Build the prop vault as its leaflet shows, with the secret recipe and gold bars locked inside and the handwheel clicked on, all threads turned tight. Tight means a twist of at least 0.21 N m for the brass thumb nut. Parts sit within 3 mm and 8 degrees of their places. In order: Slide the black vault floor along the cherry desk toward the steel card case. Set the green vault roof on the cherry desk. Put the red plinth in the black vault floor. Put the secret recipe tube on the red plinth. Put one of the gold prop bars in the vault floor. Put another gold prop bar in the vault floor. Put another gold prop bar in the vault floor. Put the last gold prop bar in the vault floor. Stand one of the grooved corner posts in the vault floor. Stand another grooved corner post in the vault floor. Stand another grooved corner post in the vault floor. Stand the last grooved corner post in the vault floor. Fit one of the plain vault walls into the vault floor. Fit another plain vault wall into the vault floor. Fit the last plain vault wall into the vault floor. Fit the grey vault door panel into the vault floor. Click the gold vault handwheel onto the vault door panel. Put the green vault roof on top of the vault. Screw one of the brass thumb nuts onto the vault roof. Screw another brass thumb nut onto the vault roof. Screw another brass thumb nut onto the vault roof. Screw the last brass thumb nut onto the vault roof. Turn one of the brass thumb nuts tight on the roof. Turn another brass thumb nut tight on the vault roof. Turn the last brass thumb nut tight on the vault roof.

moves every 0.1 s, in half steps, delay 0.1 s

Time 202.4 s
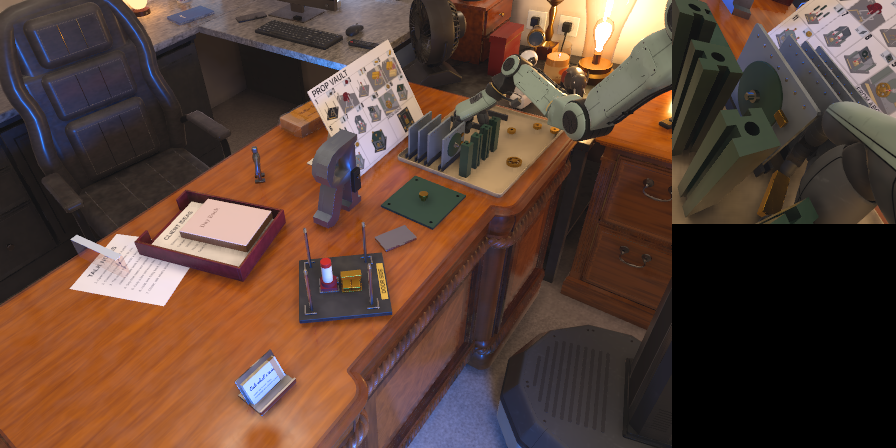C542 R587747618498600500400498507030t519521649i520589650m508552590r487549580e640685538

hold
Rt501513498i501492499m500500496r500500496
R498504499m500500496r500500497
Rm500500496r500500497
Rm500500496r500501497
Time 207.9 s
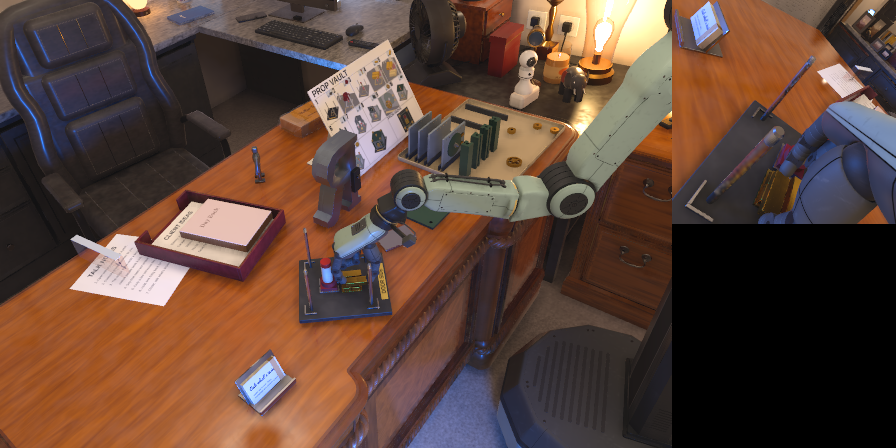C542 R493740469499600500400499496028t520523649i520587650m508554576r487552567e609693479

R499504511490500501500
R500506509491500500500
R498506504
R499504502497500501500
hold
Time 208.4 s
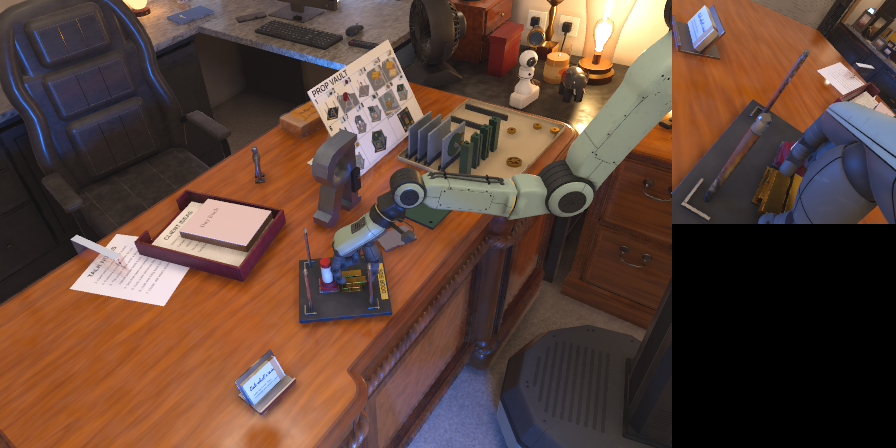C542 R492741470498600494400498496028t520523649i520587650m508554576r487552567e609693481

hold
hold
Rt500506499i500495499
Rt499500500i500499500
Rt500499500i500501500
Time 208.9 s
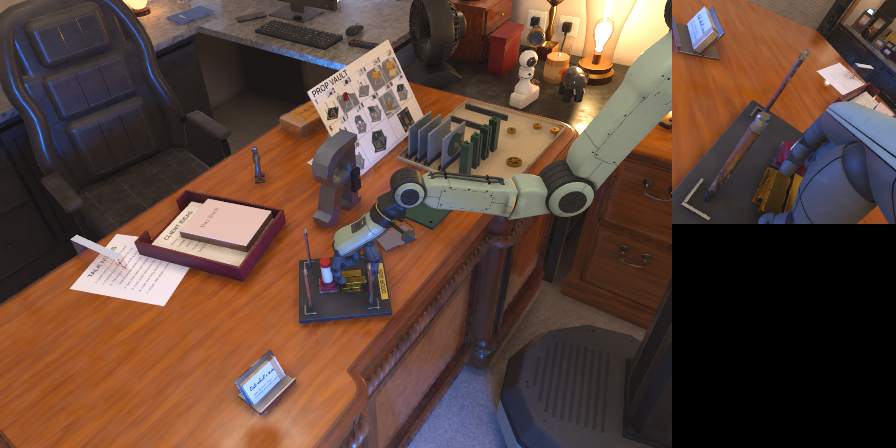C542 R493741470498600494400498496028t520523649i520588649m508554576r487552567e609693481

Rt500499500
Rt500499500i500501500
Rt500499500i500501500
Rt500497500i500503500
hold
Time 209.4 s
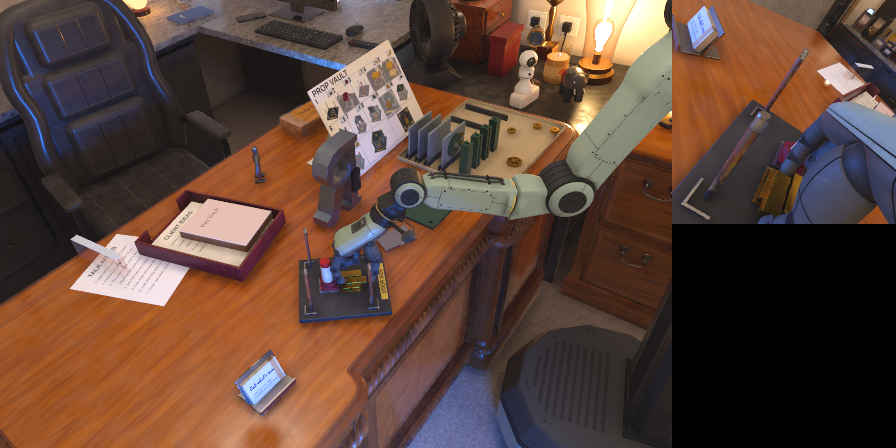C542 R493741470498600494400498496031t519521649i520590650m508554576r487552567e609693481

hold
Rm500499506r500498505
R501498498501498507500m500498509r500496508
R504494497499498518500r500497507
R508492498499500527500m500500506r500499506
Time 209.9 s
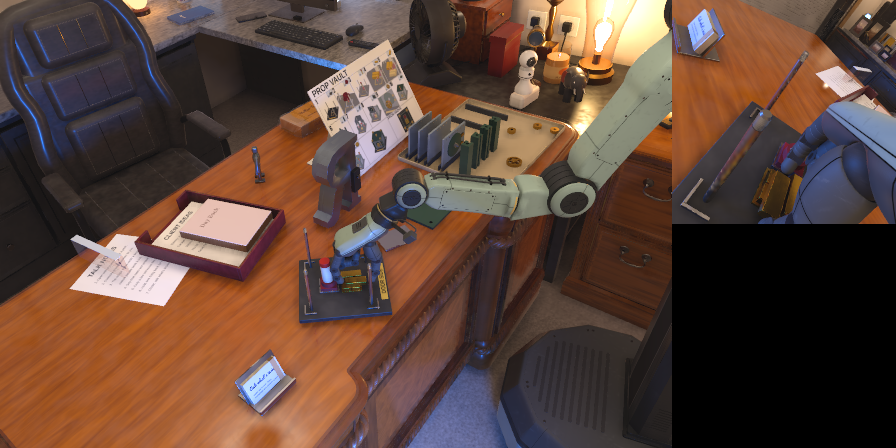C542 R492741470494600494400494495034t519519649i520592650m508552583r487549573e610694481

R510490499499500531500i500501500m500501505r500500505
R510490499498500533500
R509494500496500532500
R509496500496500532500m500500501r500500501
R511496501498500533500r500500501
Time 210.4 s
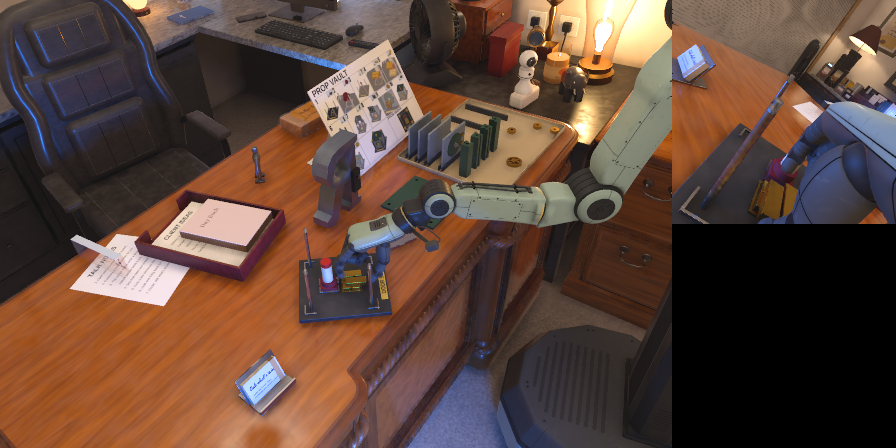C542 R494738470466594493406465496035t519519649i520593650m508553589r487548579e626700481

R511498501497500530500
R508498502497500526500
R502500501499500515500
R496502500499500506500
R491502500
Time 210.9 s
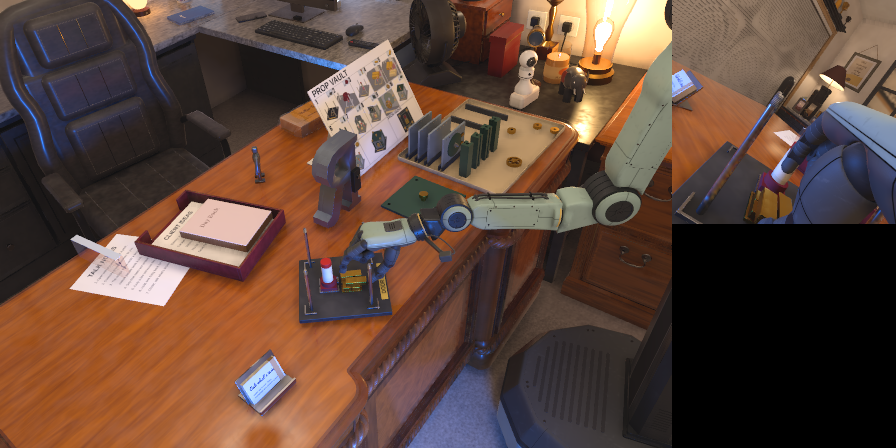C542 R494737470446584492416446496035t519519649i520593650m508552589r487548580e636702481

R491500500
R491498500t500501500
R491500500
R492500498
hold
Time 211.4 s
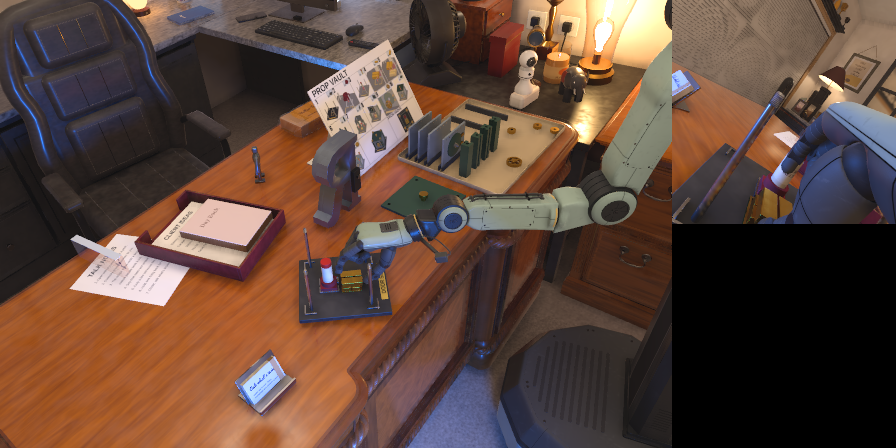C542 R492737470446584491416446496035t519519649i520593650m508552589r487548580e634702481

hold
hold
R506490501
R511482501
R508478502
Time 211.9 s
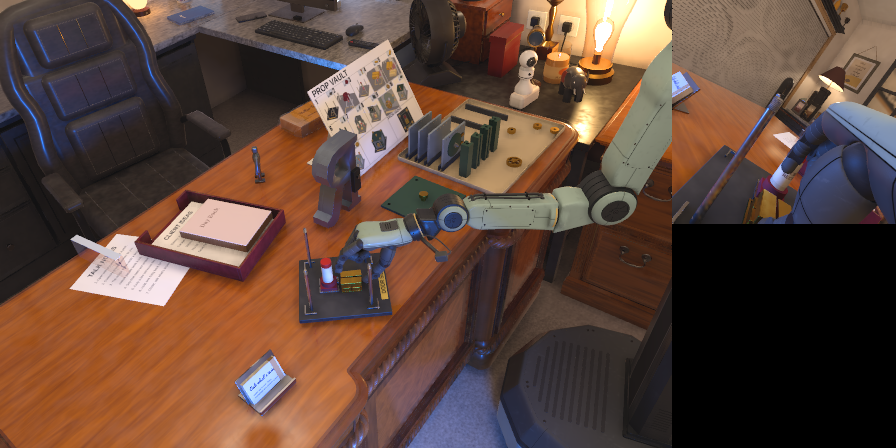C542 R492736470446584491416446496034t519519649i520593650m508552589r487548580e634702481

R502476501
R500476500
R500472500t500502500i500499500
R500472500
R500474500t500506500i500495500m500500498r500500498
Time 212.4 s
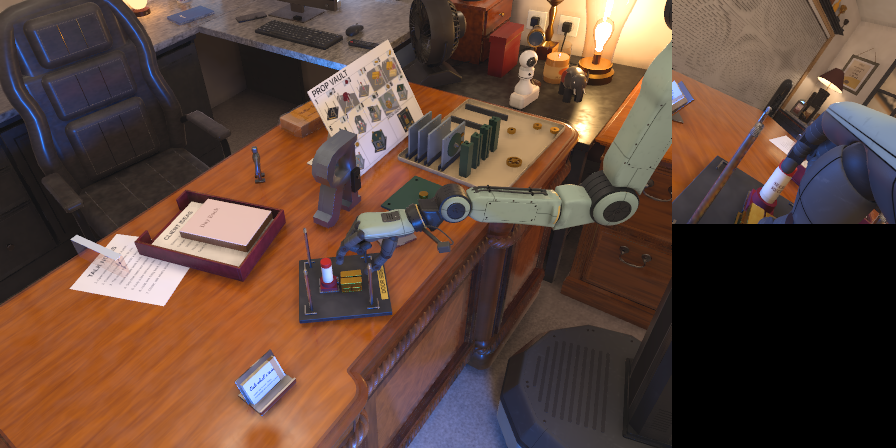C542 R493729470446584491416446496033t520520649i520593650m508552589r487548580e635702481

R500480500t500502500i500498500m500500501r500500501
R500488500t500504500i500496500m500500501r500500501
R500494500t500501500i500499500r500500501
R500494500t500505499i500495499m500500498r500500498
Rt500501500i500499500m499500500r500500499
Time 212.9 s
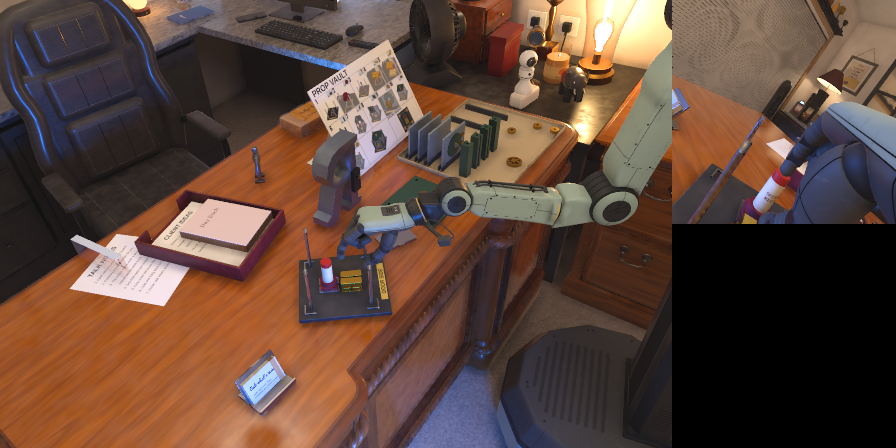C542 R493725470446584491416446496027t520524649i520589650m508552590r487548580e635702481

Rt500501500i500499500
Rt500504500i500497500m500500499r500500499
Rt500502500i500499500m500500501r500500501
Rt500501500i500501500
Rt500504500i500497500m500501500r500501500
Rt500499500i500498500m500501500r500500501
Rt500502500i500499500r500500501
Rt499498500i499500500m500500501r500500501
hold
Rt500498500
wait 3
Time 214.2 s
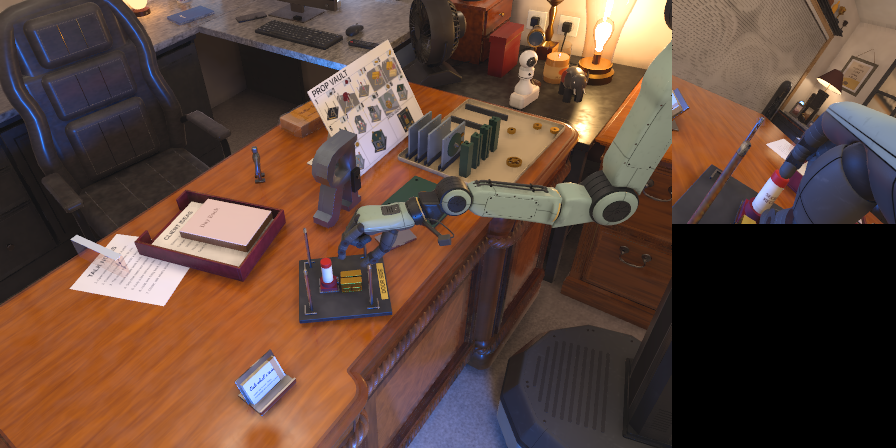C542 R493725470446584491416446496022t520527649i520586650m508553589r487549580e635702481

Re500492500
R500502500e502482501
Re503472499
R500502500e503468499
Re500464500
Re500464500
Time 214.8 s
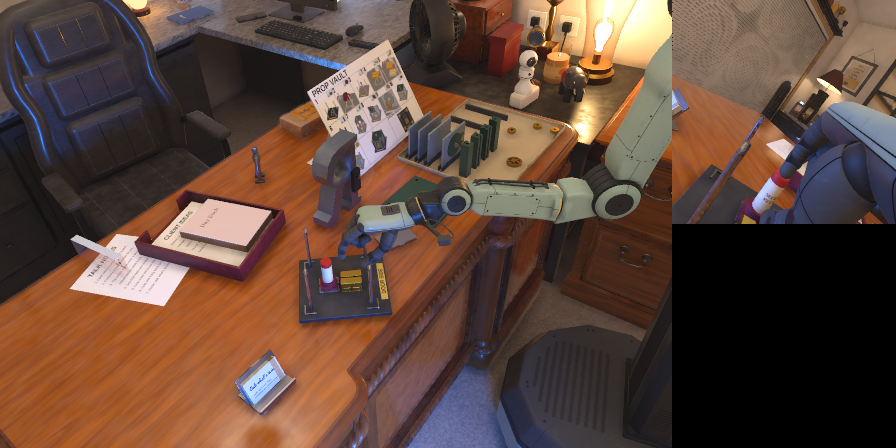C542 R493725470446584491416446496022t520527649i520586650m508553589r487549580e635697481

R500500500e500466500
Re500470500
R500498500e500476500
Re500484500
hold
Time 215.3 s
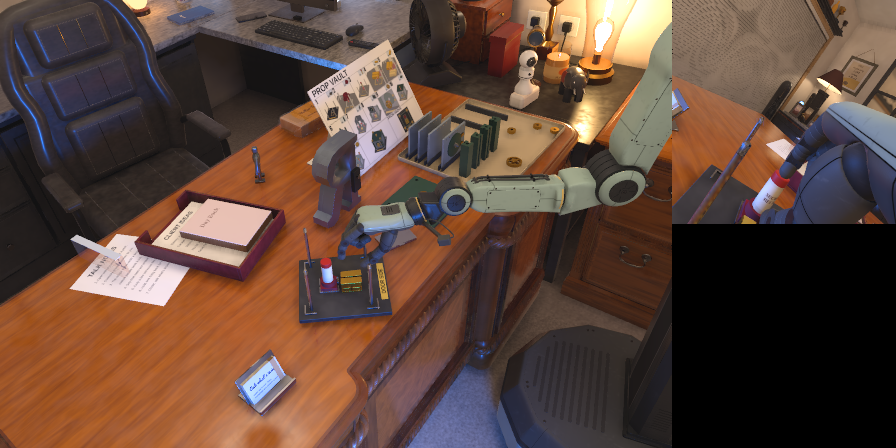C542 R493725470446584491416446496022t520527649i520586650m508553589r487549580e635688481

hold
hold
R502484501
R506466506500502500500
R515452519501504498500
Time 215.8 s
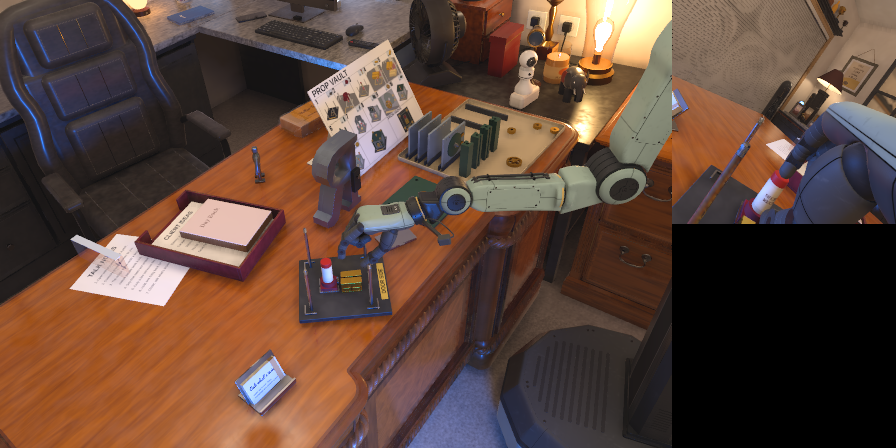C542 R493724470446584491416446496022t520527649i520586650m508553589r487549580e635687481

R527446535501508494500
R540448553500510491500
R551454566501514489500
R556466573502516488500
R557474576502516488500
